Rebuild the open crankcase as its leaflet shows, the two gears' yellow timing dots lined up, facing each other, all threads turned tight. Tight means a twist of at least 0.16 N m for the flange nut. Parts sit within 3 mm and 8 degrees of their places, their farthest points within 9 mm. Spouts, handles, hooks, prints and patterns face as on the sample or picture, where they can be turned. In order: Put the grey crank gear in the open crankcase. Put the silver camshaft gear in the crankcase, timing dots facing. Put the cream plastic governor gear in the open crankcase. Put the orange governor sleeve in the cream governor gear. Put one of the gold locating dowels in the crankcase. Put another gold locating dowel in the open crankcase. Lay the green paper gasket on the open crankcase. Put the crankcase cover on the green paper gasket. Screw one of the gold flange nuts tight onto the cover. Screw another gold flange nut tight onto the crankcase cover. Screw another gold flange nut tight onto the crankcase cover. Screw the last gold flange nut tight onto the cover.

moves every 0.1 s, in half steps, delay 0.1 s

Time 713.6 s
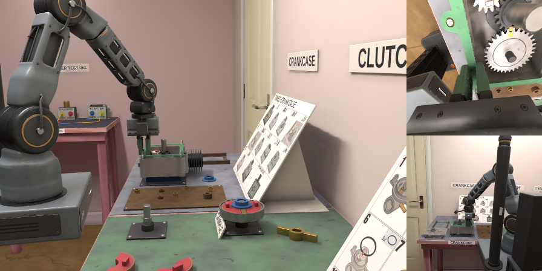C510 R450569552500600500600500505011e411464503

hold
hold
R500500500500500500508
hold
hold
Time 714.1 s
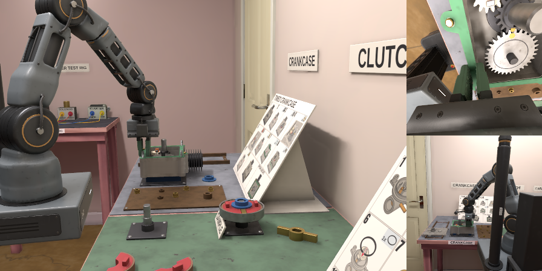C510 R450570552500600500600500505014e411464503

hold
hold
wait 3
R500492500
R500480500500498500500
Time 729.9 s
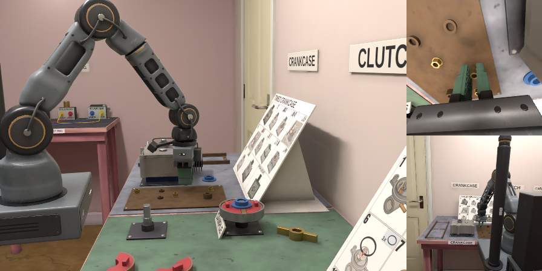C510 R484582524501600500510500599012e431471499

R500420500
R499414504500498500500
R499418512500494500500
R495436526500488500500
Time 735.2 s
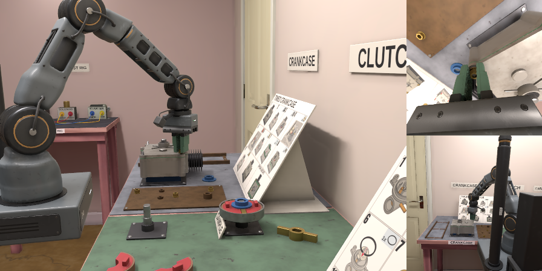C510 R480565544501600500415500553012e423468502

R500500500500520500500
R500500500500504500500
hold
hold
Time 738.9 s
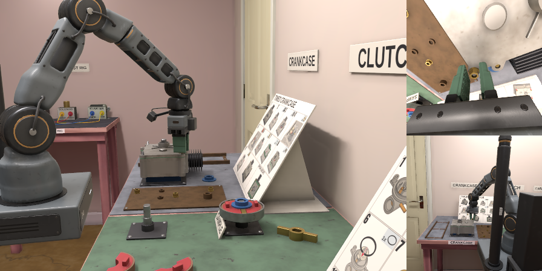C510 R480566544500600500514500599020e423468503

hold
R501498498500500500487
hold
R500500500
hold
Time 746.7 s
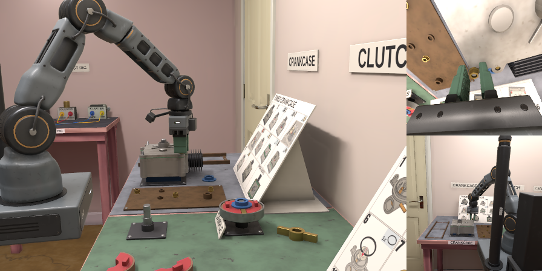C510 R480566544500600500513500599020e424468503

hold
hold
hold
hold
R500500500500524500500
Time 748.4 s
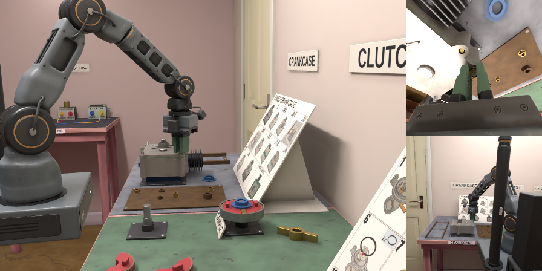C510 R480566544500600500576500435012e424468503

R500500500500606500500
R500500500500606500500
R500500500500606500500
R500500500500606500500
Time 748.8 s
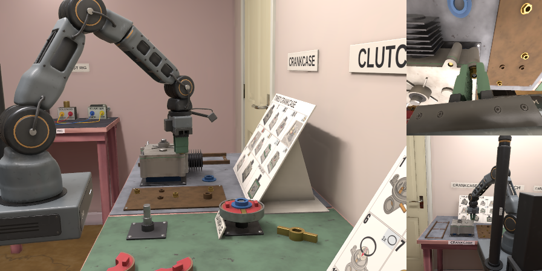C510 R480566544501600500506500400012e423468503

R500500500500606500500
R500500500500606500500
R500500500500606500500
R501500498500606500500
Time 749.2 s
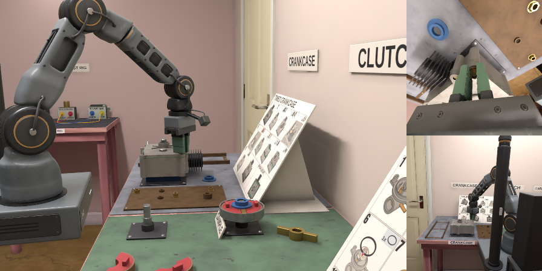C510 R480566544501600500433501426012e423468503

R501500498500606500500
R501500498500606500500
R500500500500606500500
R500500500500604500500
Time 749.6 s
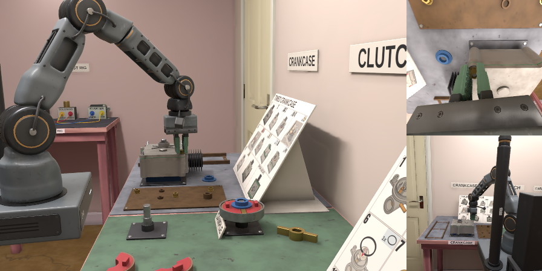C510 R480566544501600500400501508012e424468503

R500500500500606500500
R500500500500584500500
R500500500500538500500
hold
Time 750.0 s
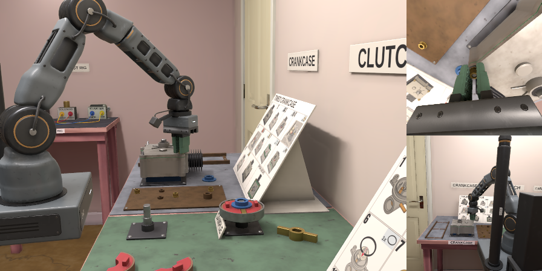C510 R480566544501600500420500560012e424468503

hold
R500500500500500500510
R500500500500500500508
hold
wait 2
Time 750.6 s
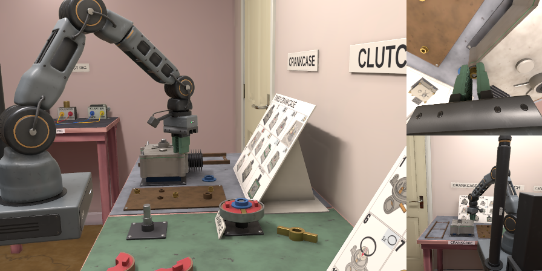C510 R480566544501600500421500561016e424468503

hold
R501500498500494500500
R501500498500456500500
R500500500500414500500
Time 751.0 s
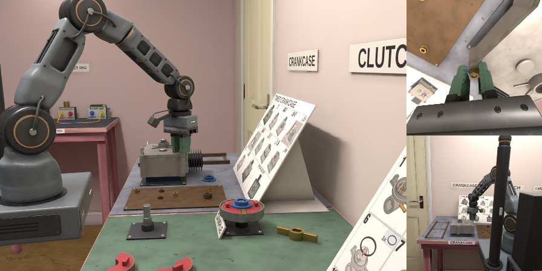C510 R480566544501600500413500549020e424468503

R500500500500398500500
R498498499500396500500
R498498499500396500500
R500500500500394500500
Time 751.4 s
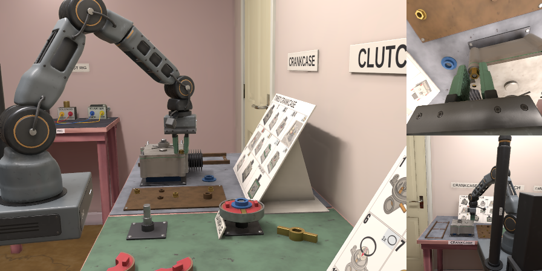C510 R480566544501600500402501482020e423468503

R500502500500394500500
R500500500500394500500
R500498500500396500500
R500500500500394500500
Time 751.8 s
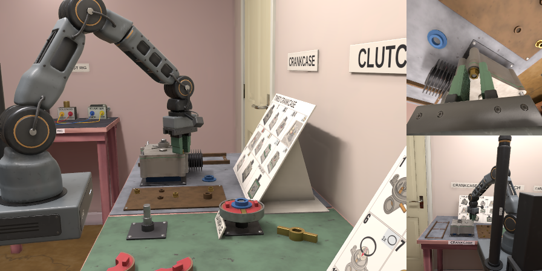C510 R480566544501600500453501412020e423468503

R500500500500394500500
R500500500499394502500
R500500500500394500500
R500500500500394500500
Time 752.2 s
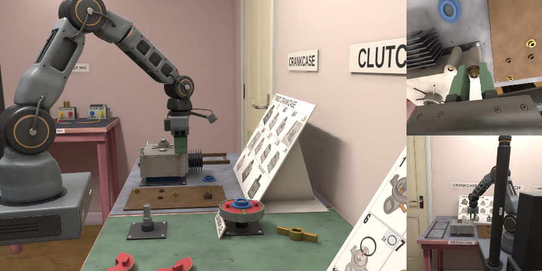C510 R480566544500600501532500405020e424468503

R500500500500394500500
R500500500500394500500
R500500500500394500500
R500500500500394500500
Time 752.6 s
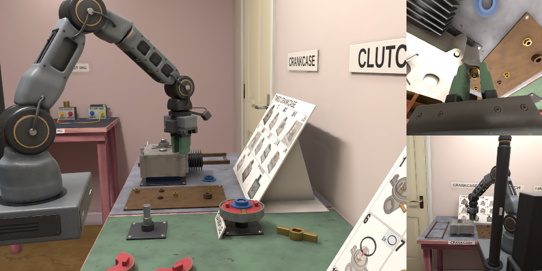C510 R480566544500600500586500448020e424468503

R500500500500394500500
R500500500500394500500
R501500498500396500500
R501500498500394500500
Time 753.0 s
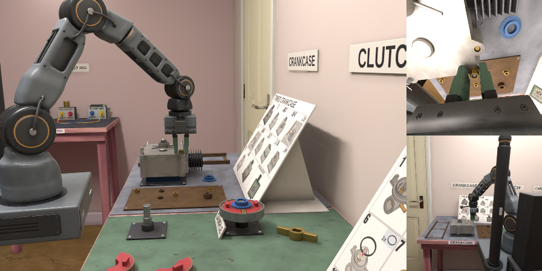C510 R480566544500600500597500526020e424468503

R500500500500394500500
R500498500501396498500
R500498500501394498500
R500500500500402500500
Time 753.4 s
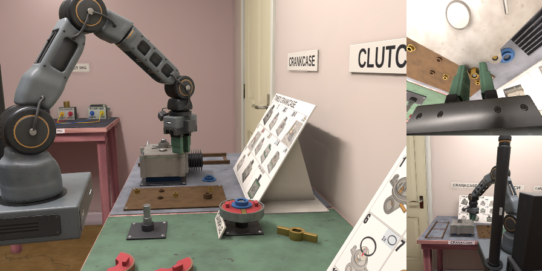C510 R480566544501600501540499592020e423468503

R500502500500438500500
R500500500500478500500
hold
R500500500500502500487
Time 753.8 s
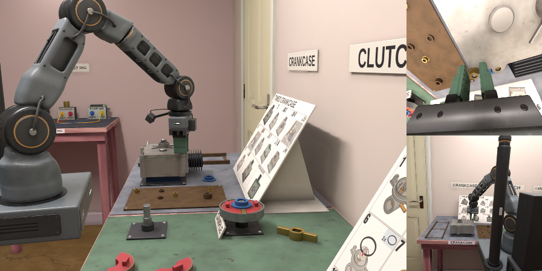C510 R480566544501600500512499599020e424468503

hold
hold
hold
R500500500500506500500
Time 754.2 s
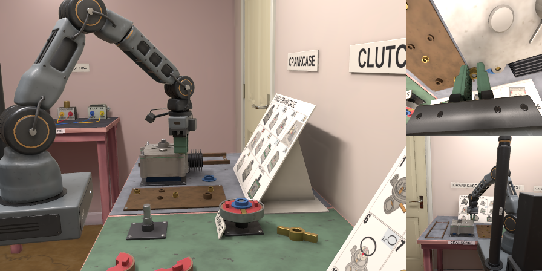C510 R480566544501600500513499599012e424468503

R500500500500544500500
R500500500500584500500
R500500500500602500500
R500500500500606500500
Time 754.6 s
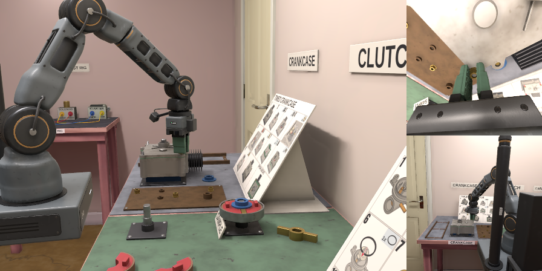C510 R480566544501600500553499585012e424468503

R500500500500606500500
R500500500500606500500
R500500500500606500500
R500500500500606500500
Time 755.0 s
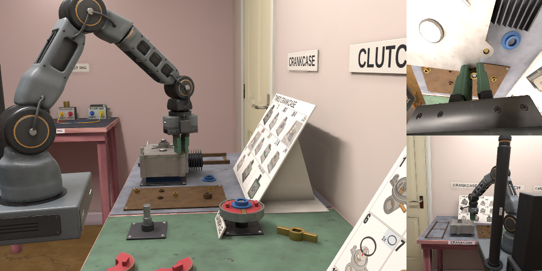C510 R480566544501600500598499521012e424468503

R500500500500606500500
R500500500500606500500
R500500500500606500500
R500500500500606500500
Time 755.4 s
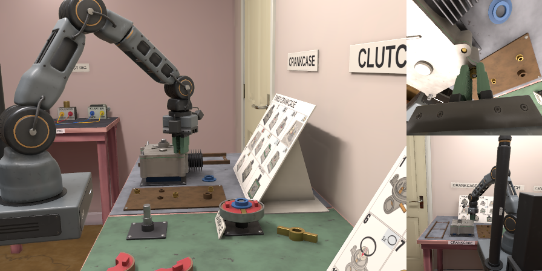C510 R480566544501600500582500443012e424468503

R500500500500606500500
R500500500500604500500
R500500500500604500500
R500500500500606500500
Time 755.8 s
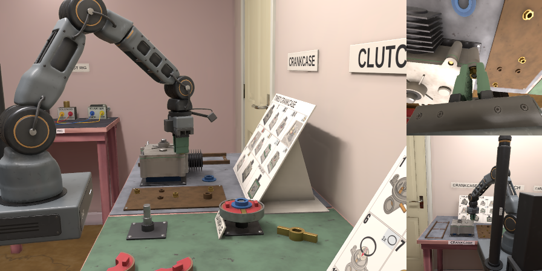C510 R480566544500600500507500400012e424468503

R500500500500606500500
R500500500500606500500
R500500500500606500500
R500500500500606500500
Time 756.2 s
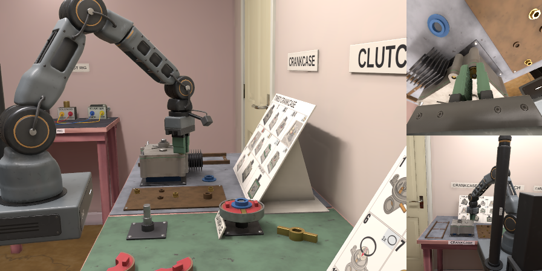C510 R480566544500600500440500420012e424468503

R500500500500604500500
R500500500500606500500
R500500500500606500500
R500500500500606500500
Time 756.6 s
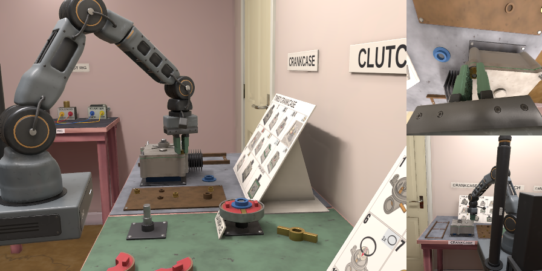C510 R480566544500600500401500487012e424468503

R500500500500606500500
R500500500500598500500
R500500500500562500500
R500500500500522500500
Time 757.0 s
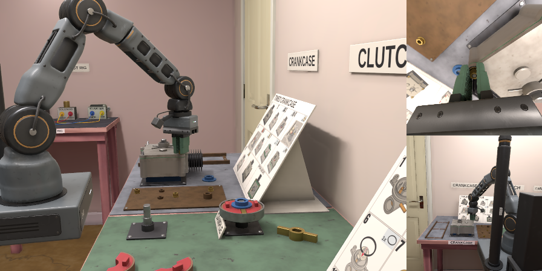C510 R480566544500600500420500560012e424468503

hold
hold
R500500500500500500510
R500500500500500500508
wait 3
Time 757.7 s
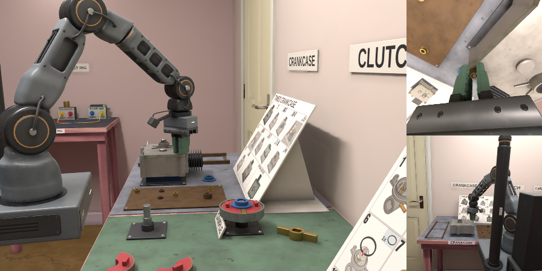C510 R480566544500600500421500561015e424468503

hold
R500500500500476500500
R500500500500432500500
R500500500500404500500
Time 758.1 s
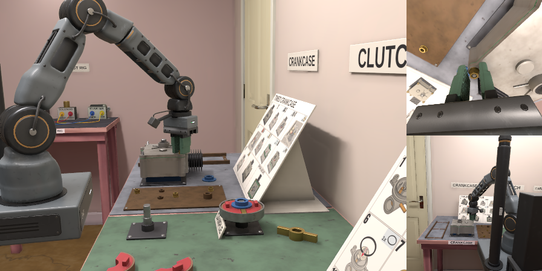C510 R480566544500600500413500549020e424468503

R501498498500398500500
R501498498500396500500
R500500500500394500500
R500500500500394500500
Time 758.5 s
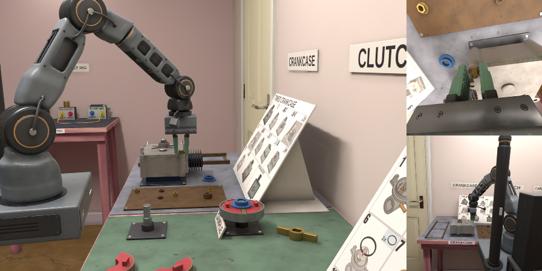C510 R480566544500600500404500472020e424468503

R500500500500394500500
R500500500500394500500
R500500500500394500500
R500500500500396500500
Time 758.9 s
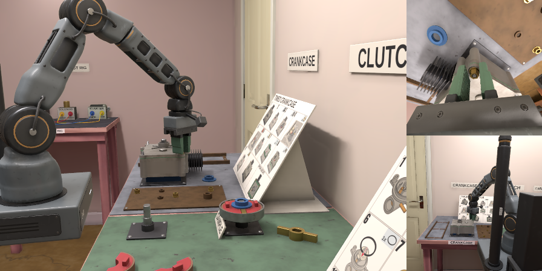C510 R480566544501600500463500407020e424468503

R500500500500394500500
R500500500500394500500
R498500499500394500500
R498500499500396500500
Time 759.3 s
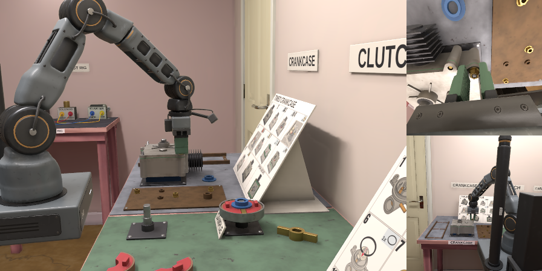C510 R480566544501600500532500405020e424468503

R500500500500396500500
R500500500500394500500
R500500500500394500500
R500500500500394500500
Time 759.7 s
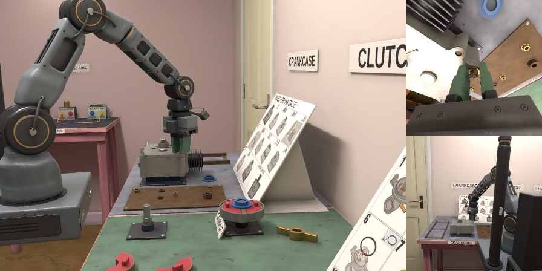C510 R480566544501600501594500466020e424468503

R500500500500394500500
R500500500500394500500
R501500498500396500500
R501500498500394500500
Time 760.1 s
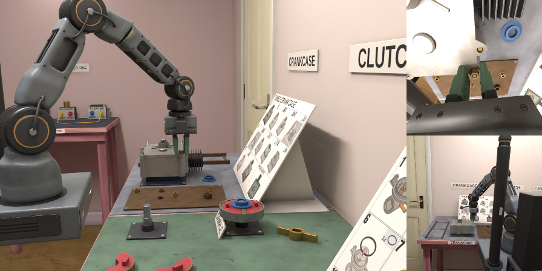C510 R480566544500600501590500545020e424468503

R500500500500394500500
R500500500500394500500
R500500500500394500500
R500498500501418498500
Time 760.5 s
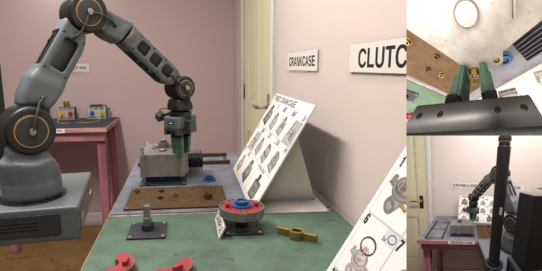C510 R480566544500600500539500592020e424469503

R500498500501460498500
R500500500
hold
R500500500500502500487
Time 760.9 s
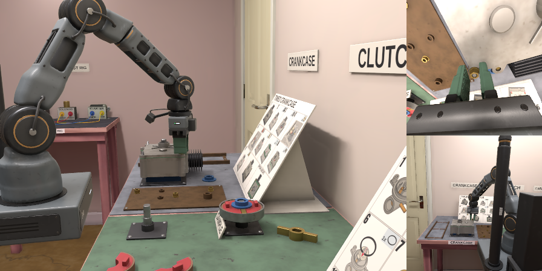C510 R480566544501600501512499599020e424468503

hold
hold
hold
hold
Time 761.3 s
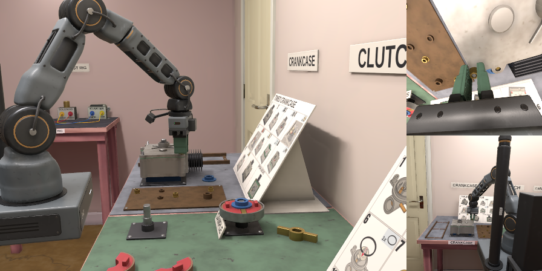C510 R480566544501600501513499599012e424468503

hold
R500500500500522500500
R500500500500564500500
R500500500499594502500
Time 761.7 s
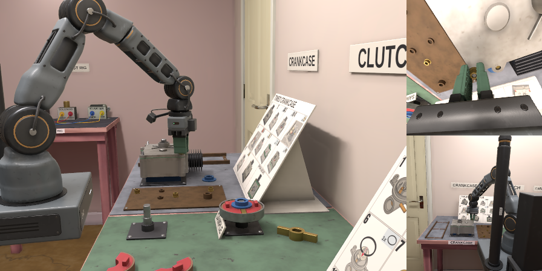C510 R480566544501600501544499590012e424468503

R500500500500602500500
R500500500500602500500
R500500500500604500500
R500500500500602500500
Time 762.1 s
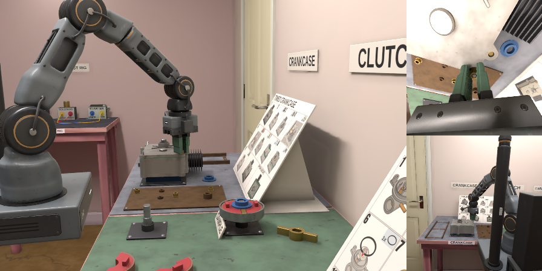C510 R480566544501600500591499542012e424468503

R500500500500602500500
R500500500500604500500
R500500500500604500500
R500500500500602500500
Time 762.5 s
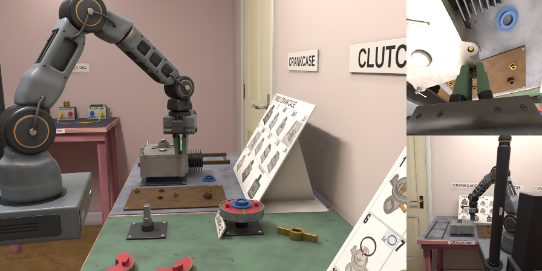C510 R480566544501600500594499465012e424468503

R500500500500604500500
R500500500500602500500
R500500500500602500500
R500500500500602500500
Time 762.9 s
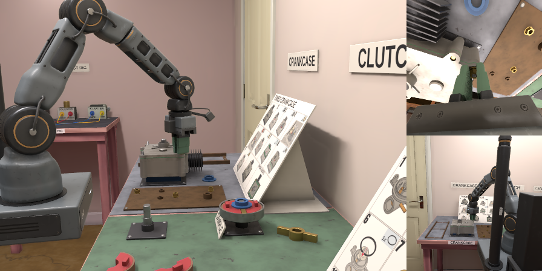C510 R480566544500600500542500409012e424468503

R500500500500604500500
R500500500500604500500
R500500500500604500500
R500500500500602500500
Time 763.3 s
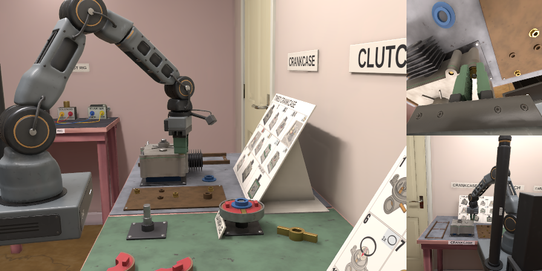C510 R480566544500600500456500410012e424468503

R500500500500604500500
R500500500500580500500
R500500500500540500500
hold
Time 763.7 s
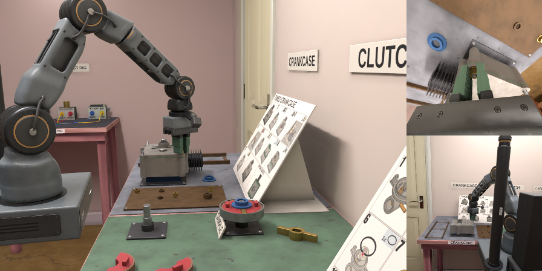C510 R480566544500600500422500438012e424469503

hold
hold
R500500500500502500510
R500500500500502500508
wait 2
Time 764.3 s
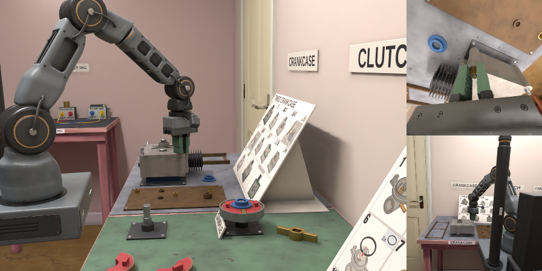C510 R480566544500600500421500438017e424468503

hold
hold
hold
hold
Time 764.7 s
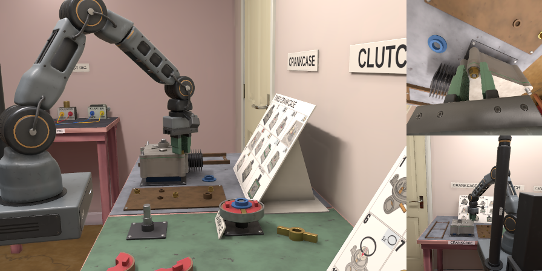C510 R480566544500600500421500439022e424469503

hold
hold
hold
R501492498
R501482498500498500500
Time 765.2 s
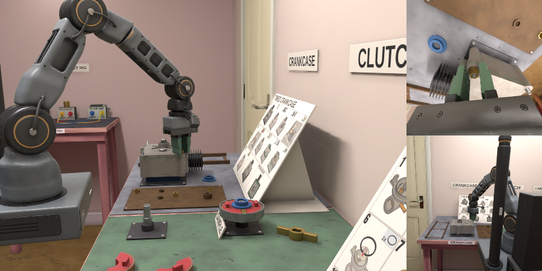C510 R480565544500600500421500439020e424468503

R504468495500492500500
R509458492500484500505
R517462483500470500500
R523474475500458500500
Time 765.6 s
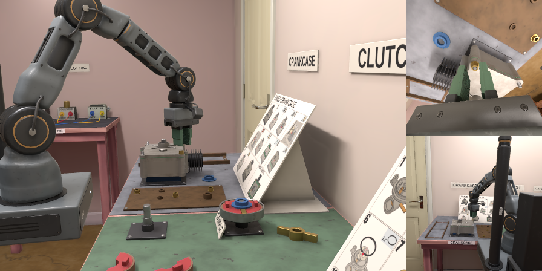C510 R482558541500600500430500429020e421466500

R532488467500442500500
R538496461500428500500
R543502455500420500500
R548502451500414500500
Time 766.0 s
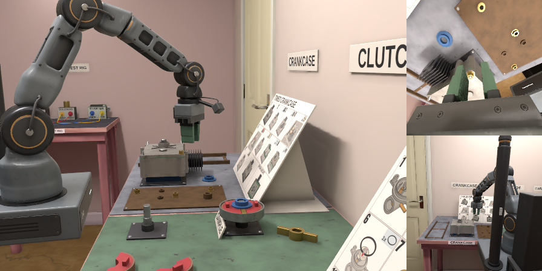C510 R490556533500600501474501403025e424467497

R546506452500416500500
R541512458498424499500
R533530465500436497500
R527548473501448498500
